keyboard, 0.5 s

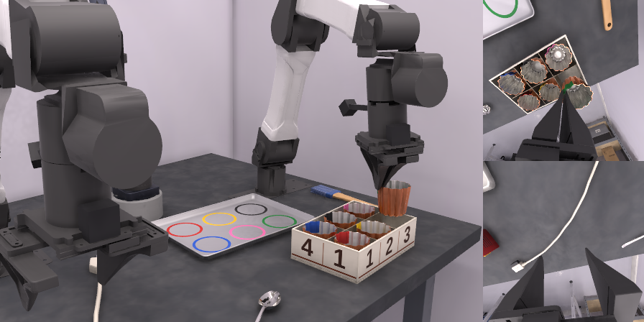R -176 265 478, -3 100 1, 75 1 66, 75. L 226 271 831, 10 99 -1, 99 -10 13, 4. Camera 386, 0 27 96, 100 0 0

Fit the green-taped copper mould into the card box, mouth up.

L> f11 x4
